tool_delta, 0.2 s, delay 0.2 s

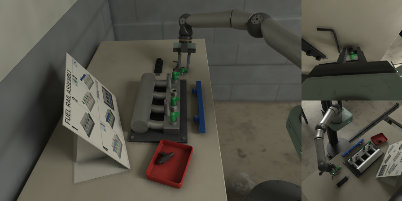R 115 711 1130, -10 89 -44, 97 0 -22, 30. Camera 729, -5 63 77, 100 8 0

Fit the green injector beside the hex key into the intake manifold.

R500500500500500500470
